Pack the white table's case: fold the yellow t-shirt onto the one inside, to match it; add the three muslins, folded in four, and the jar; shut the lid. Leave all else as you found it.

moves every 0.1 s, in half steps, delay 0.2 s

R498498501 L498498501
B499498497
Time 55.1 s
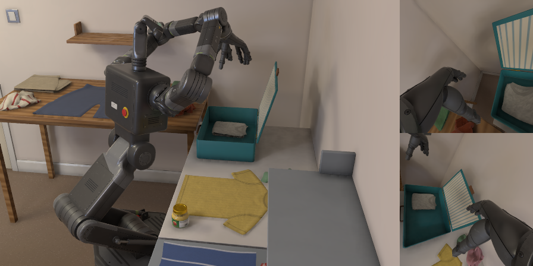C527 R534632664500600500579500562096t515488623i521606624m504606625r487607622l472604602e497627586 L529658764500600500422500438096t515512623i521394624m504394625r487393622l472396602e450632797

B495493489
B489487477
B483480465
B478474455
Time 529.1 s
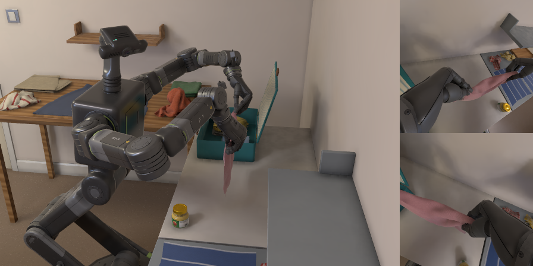C527 R526675569479590538595528486000t515545624i522553626m503547624r487547622l472549610e467642492 L535664622458566437409468528000t512450623i522449626m504447628r488453622l473451609e490645723

hold
hold
hold
hold
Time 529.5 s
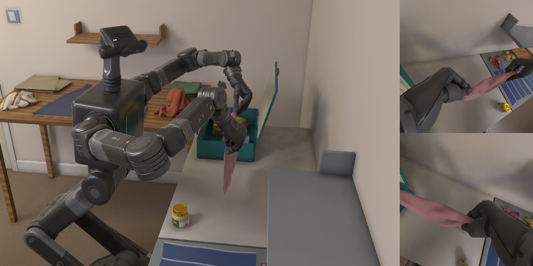C527 R526675569479590538595528486000t515545624i522553626m503547624r487547622l472549610e467642492 L535664622458566437409468528000t512450623i522449626m504447628r488453622l473451609e490645723

hold
hold
hold
hold
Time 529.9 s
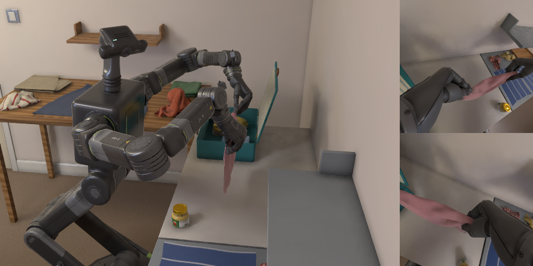C527 R526675569479590538595528486000t515545624i522553626m503547624r487547622l472549610e467642492 L535664622458566437409468527000t512450623i522449626m504447628r488453622l473451609e490645723

hold
hold
hold
hold
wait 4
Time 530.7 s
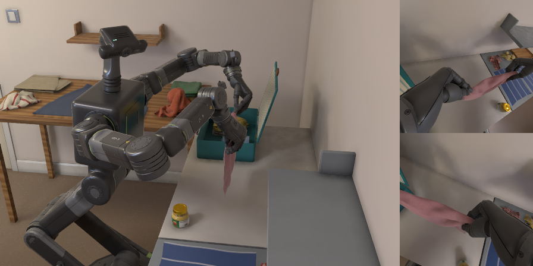C527 R526675569479590538595528486000t515545624i522553626m503547624r487547622l472549610e467642492 L535664622458566437409468528000t512450623i522449626m504447628r488453622l473451609e490645723

hold
hold
hold
hold
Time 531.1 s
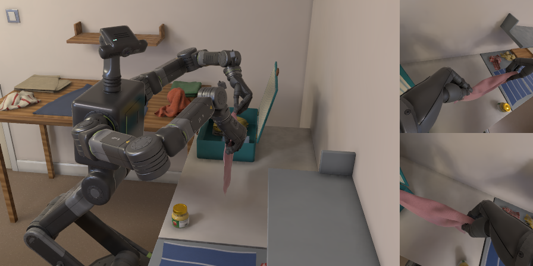C527 R526675569479590538595528486000t515545624i522553626m503547624r487547622l472549610e467642492 L535664622458566437409468527000t512450623i522449626m504447629r488453622l473451609e490645723

hold
hold
hold
hold
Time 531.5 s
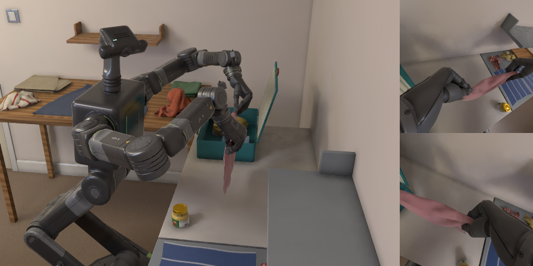C527 R526675569479590538595528486000t515545624i522553626m503547624r487547622l472549610e467642492 L535664622458566437409468527000t513450623i522449626m504447629r488453622l473451609e490645723

hold
hold
hold
hold
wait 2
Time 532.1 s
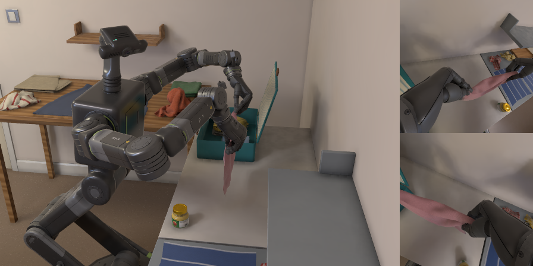C527 R526675569479590538595528486000t515545624i522553626m503547624r487547622l472549610e467642492 L535664622458566437409468527000t513449623i522449626m504447629r488453622l473451609e490645723

hold
hold
hold
hold
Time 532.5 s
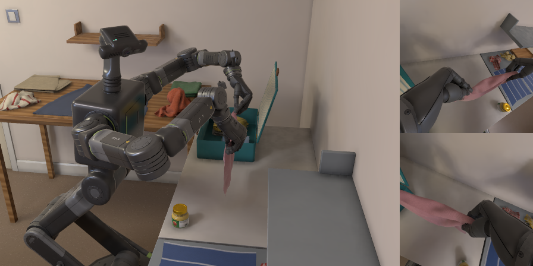C527 R526675569479590538595528486000t515545624i522553626m503547624r487547622l472549610e467642492 L535664622458566437409468528000t512450623i522449626m504447628r488453622l473451609e490645723

hold
hold
hold
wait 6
R496498500501496508500 L495498498502506506500
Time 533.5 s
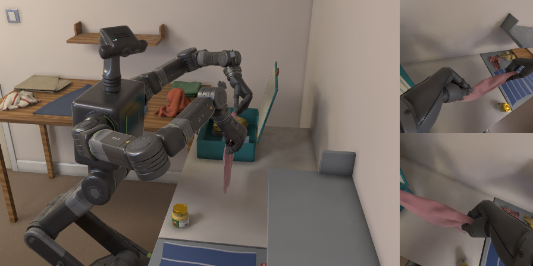C527 R526675569479590538595528486000t515545624i522553626m503547624r487547622l472549610e467642492 L535664622458566437409468528000t512450623i522449626m504447628r488453622l473451609e490645723

R496498500503494518500t505532483i496476489m502494497 L495500498504514511500t507470484i496521490m502516491
R496498500503490523500t504527487i497479491m502495498 L495502498506518515500t506475487i497519491m501515492
R496498500501490523500t503523489i497481492m501496498 L495502498508518514500t506478490i497517493m503513493
R494496500501490523500t503521491i497483493 L491500499508518514500t505481492i497516493m504511494
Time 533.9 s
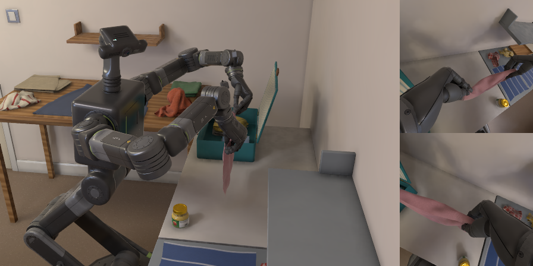C527 R525674569471588538593535489000t515544624i522553626m504548624r487547622l472549610e468642492 L534664622451564441413463532000t512449623i523448626m501448628r488453622l473451609e491645722

R492496501501490523500t503520491i499483493m500496498 L491500499505520513500t506484493i499516494
R494496500503490523500t503518493i499484494m501497499 L491502499505520513500t504484493i496514494m502511494
R494498500503490523500i495486494 L493502499506518515500t504485494i494509496
R494498500501490523500t502515494i493490496m501496498 L493502499508518514500t505487495
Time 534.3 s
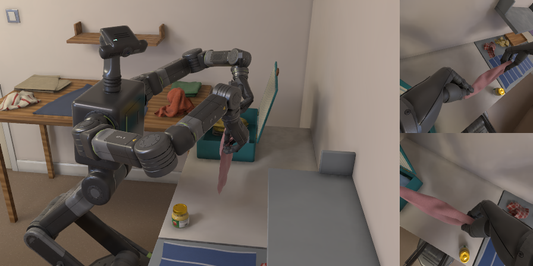C527 R524674569455582536587550496000t515545624i527549625m503548625r487547622l472549610e472643496 L533665623439562451421454541000t512449623i524451625m503447628r488453622l473451609e495644718

R494500500501490523500 L495502498508518514500
R494500500501488523500 L493502499506520515500t505488495
R494500500503488523500t503514495 L491502499506518515500
R494498500503490523500m501496498 L491502499505518513500
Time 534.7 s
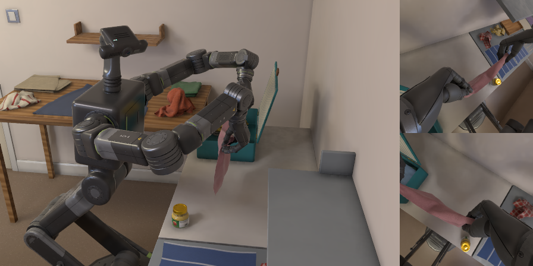C527 R523674570440573534578563502000t513546624i523550626m504549625r487547622l472549610e475643500 L531666623427557462432445548000t511449623i523449626m504444629r488453622l473451609e500644713

R492498501501490523500 L492502497507518512500t505488496m501513494
R492498501501490523500t503513495 L492502497508520514500
R494500500500490522500 L492502497506518515500i497511496
R496500500502494514500 L493502499504512509500t505489496
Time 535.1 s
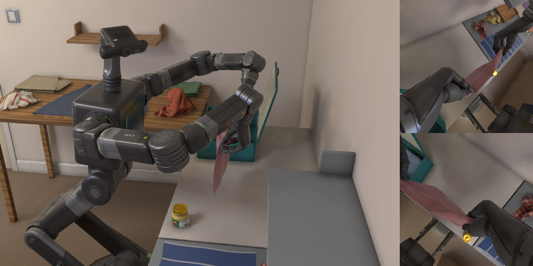C527 R521674570427562529566574508000t514546624i523551626m504550626r487547622l472549610e479644505 L530666623418551474443437553000t511449623i523449626m503444629r488453622l473451609e504644708

hold
hold
Ri497488495
hold
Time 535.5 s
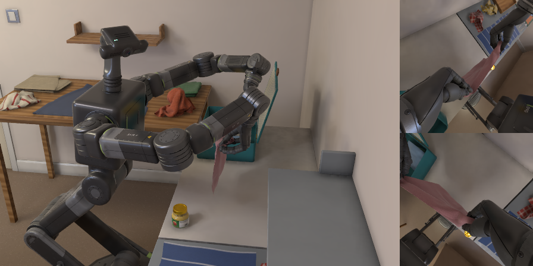C527 R521674570421555527559580511000t514546624i523551626m504550626r487547622l472549610e482646508 L529667623414547481451433555000t511449623i522448626m503444630r488453622l473451609e507644704

L499498498
hold
hold
hold
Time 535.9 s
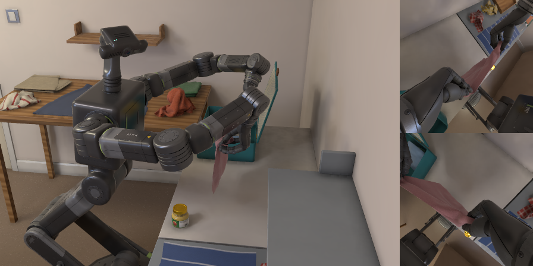C527 R521674570421555527560580511000t514546624i523551626m504550626r487547622l472549610e482646508 L529667623414547481451433555000t511449623i522448626m503444630r488453622l473451609e507644704

hold
hold
R497500497
hold
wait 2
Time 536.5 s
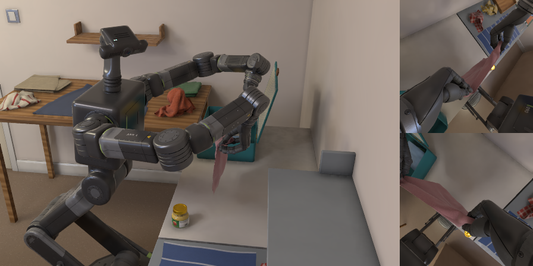C527 R521674570421555527560580511000t514546624i523551626m504550626r487547622l472549610e482646508 L529667623414547481451433555000t511449623i522448626m503444630r488453622l473451609e507644704

hold
hold
R513494484498502490500e494486496 L514494486499494492500e504488494
R528490469497504482500 L532490472498488484500e507482484
R539486458495506476500 L541488462496486480500
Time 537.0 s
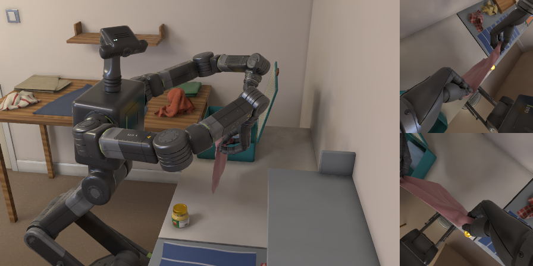C527 R521674570421555527560579511000t514546624i523551626m504550626r487547622l472549610e482646508 L529667623414547480451433555000t511449623i522448626m503444630r488453622l473451609e507644704

R539490458495506476500 L539490463496486480500
R541490462497506475500 L540490465498486479500
R540492465497506475500 L539490469498486479500
R539494469497506475500 L539492469496486480500
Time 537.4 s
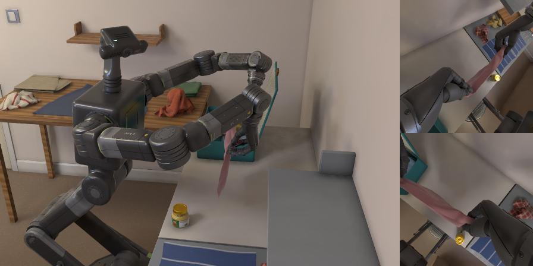C527 R529672562432568528572569506000t514546624i523551626m504550625r487547622l472549610e480643506 L538666616423557471437441551000t511449623i522449626m503445629r488453622l473451609e508641701

R537494470497506475500 L541494473495484478500
R539494473497506475500 L540496475495484478500
R540494477496506474500 L539496480498486479500e501488491
R540496482496508474500e496490495 L541496484498486479500
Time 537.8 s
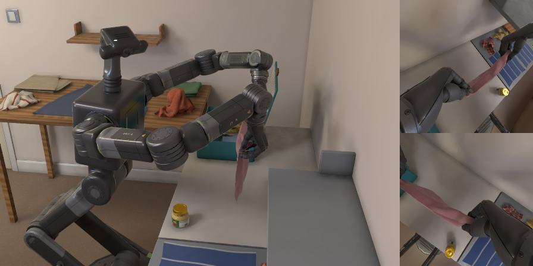C527 R538672556445578529582557502000t514546624i523551626m504550625r487547622l472549610e478642504 L547665610435566463425452546000t511450623i522449626m503445629r488453622l473451609e509640698

R541496484497508475500 L542496487498486479500
R540496488497506477500 L541496490496486480500
R542500492495506478500 L540498492497486482500
R543502494495506478500 L541502494497486482500
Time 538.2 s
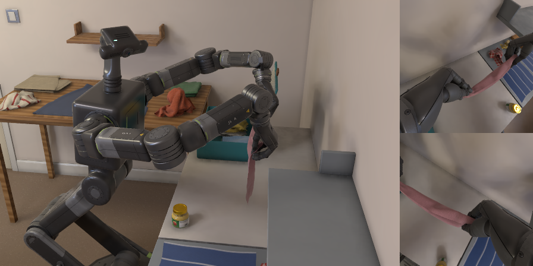C527 R547672552460587529590543496000t514545624i523550626m504549625r487547622l472549610e477640503 L556665607448574457415464539000t511450623i522449626m503445629r488453622l473451609e509638697

R541504494496506480500 L541504494497488482500
R540506492498504479500 L541506494497488482500
R540508492498504479500 L540508492497488482500
R540508492498506479500 L540510492497488482500
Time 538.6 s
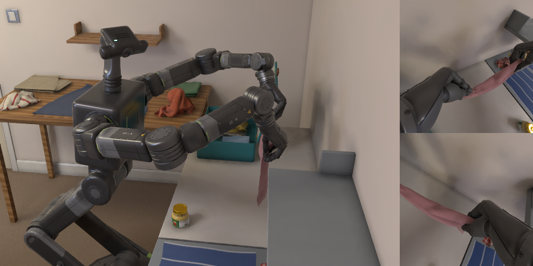C527 R556673551473592528595530492000t514545624i523550625m504549625r487547622l472549610e478641503 L565666606461578451409475532000t511450623i522450626m503445629r488453622l473451609e510638696

R541510494496506480500 L540510492497488482500
R541512494495506478500 L541512494497486482500e505500491
R536512494496504480500 L537512496498488484500e505500491
R522506495498504486500 L523506497498492490500e502500495
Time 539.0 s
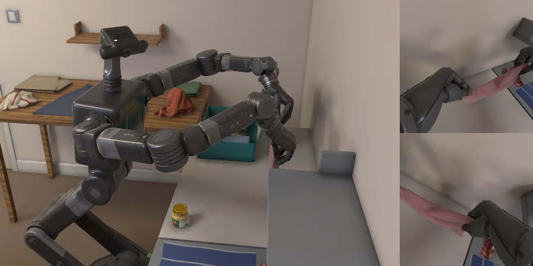C527 R565675549487596527598516488000t514545624i523550625m504549625r487547622l472549610e478643504 L574668604475581447404487525000t510451624i522450626m503445629r488453622l473451609e511640695

R507502497
hold
hold
L497498499
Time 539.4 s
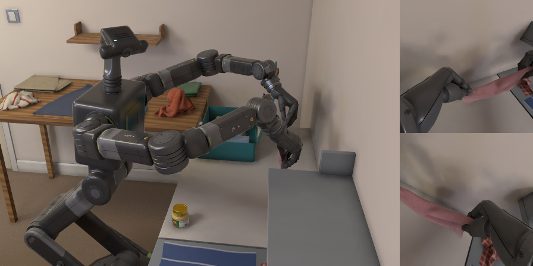C527 R570677549495597526599509486000t514544624i523549625m504549625r487547622l472549610e479645504 L579670603482582445402492520000t510451624i522450626m503445629r488453622l473451609e511639694

hold
hold
hold
hold
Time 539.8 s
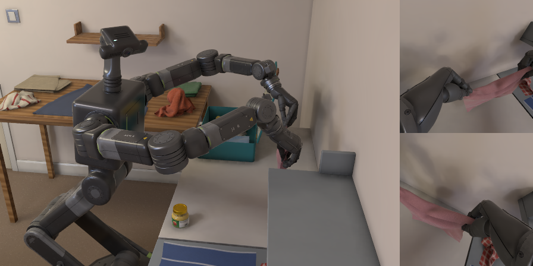C527 R570677549495597526599509486000t514544624i523549625m504549625r487547622l472549610e479645504 L579670603482582445402492520000t510451624i522450626m503445629r488453622l473451609e511639694

hold
hold
hold
hold
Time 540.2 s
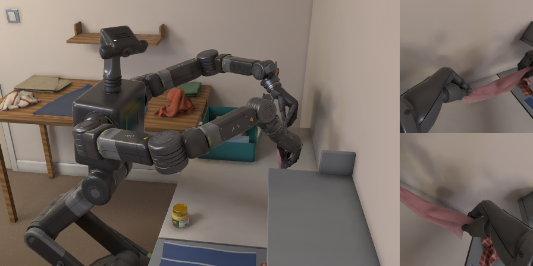C527 R570677549495597526599509486000t514544624i523549625m504549625r487547622l472549610e479645504 L579670603482582445402492520000t510451624i522450626m503445629r488453622l473451609e511639694

hold
hold
hold
hold
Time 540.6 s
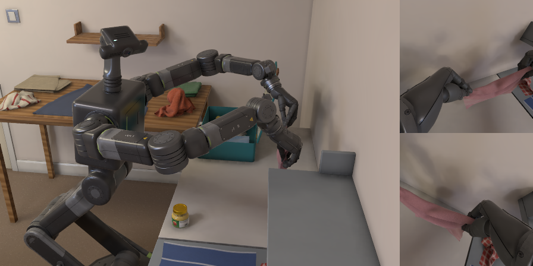C527 R570677549495597526599509486000t514544624i523549625m504549625r487547622l472549610e479645504 L579670603482582445402492520000t510451624i522450626m503445629r488453622l473451609e511639694

hold
hold
hold
hold
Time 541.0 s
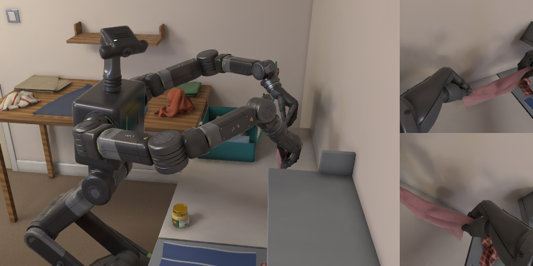C527 R570677549495597526599509486000t514544624i523549625m504549625r487547622l472549610e479645504 L579670603482582445402492520000t510451624i522450626m503445629r488453622l473451609e511639694

hold
hold
hold
hold
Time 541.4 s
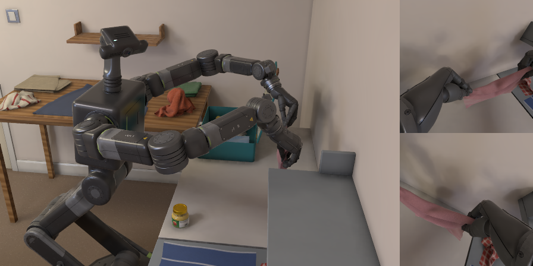C527 R570677549495597526599509486000t514544624i523549625m504549625r487547622l472549610e479645504 L579670603482582445402492520000t510451624i522450626m503445629r488453622l473451609e511639694

hold
hold
hold
hold
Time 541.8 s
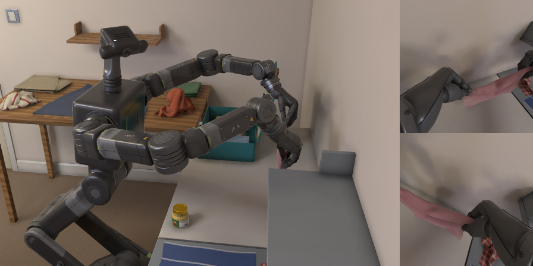C527 R570677549495597526599509486000t514544624i523549625m504549625r487547622l472549610e479645504 L579670603482582445402492520000t510451624i522450626m503445629r488453622l473451609e511639694

hold
R500512500500500494500 L500512500500496494500
R504526499497502488500 L504526499498494490500
R502536499497504486500e489516483 L502534499497492488500
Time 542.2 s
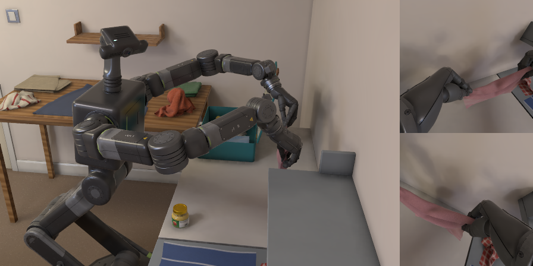C527 R570677549495597526599508486000t514544624i523549625m504549625r487547622l472549610e479645504 L579670603482582445402493520000t510451624i522450626m503445629r488453622l473451609e511639694

R497532499499504487500e489510483 L498532501497492488500
R487530501499504487500e485514478 L486530503498492490500
R479528502498502490500 L477528503499494492500
R472528505499502492500 L471526503499494492500
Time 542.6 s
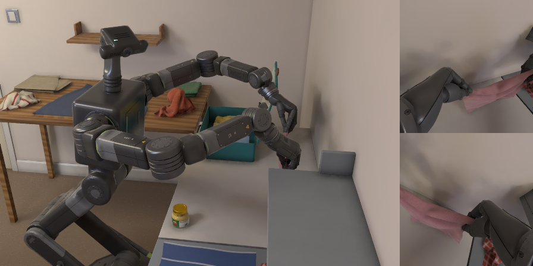C527 R571684549504597524599500484000t514544624i523549625m504549625r487547622l472549610e477647501 L580677603492582443401500515000t510451624i522450626m503445629r488453622l473451609e510641697

R467526505499502492500 L469524504499496492500
R465526505500502494500 L465526505500496494500
R463526504500502496500 L464526506
R459526506500500496500 L459526506501498497500e489504520
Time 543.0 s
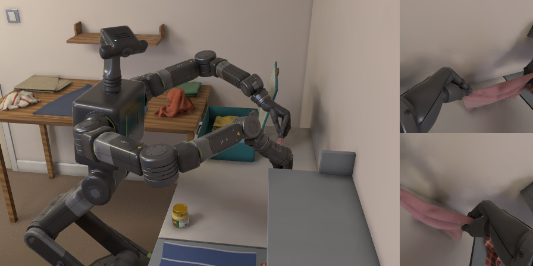C527 R566689549511597523598494482000t514544625i523549625m504549625r487547622l472549610e473651496 L575682604498582442401506512000t510451624i522450626m503445629r488453622l473451609e508642701

R455526507 L455526507499498498500
R454524508499500498500 L453524506
R452526509 L451528507
R453524506 L454526508
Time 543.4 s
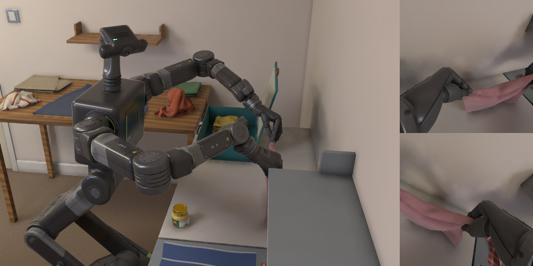C527 R558695551513596523598491482000t514544625i523549625m504549625r487547622l472549610e469653491 L567688605500582442401508510000t510451624i522450626m503445629r488453622l473451609e506644705

R453526506501500502500 L454524508501502502500
R453528506501498504500e484506487 L453524506501504504500
R452526509500498506500 L451524507501504504500e489506515
R452524509 L451528507501502504500
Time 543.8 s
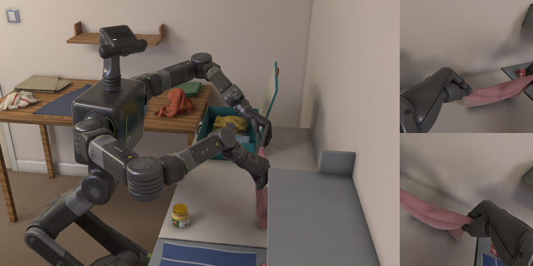C527 R549700552513597523598492482000t514544625i523549625m504549625r487547622l472549610e465656488 L558693607500582442401507511000t510451624i522450626m503445629r488453622l473451609e503647710

R452522509500500504500 L452524509501502504500
R453524506501500504500 L451526507501502504500
R453522506502498506500 L454522508500504504500
R455520507501496508500 L455520505500506506500
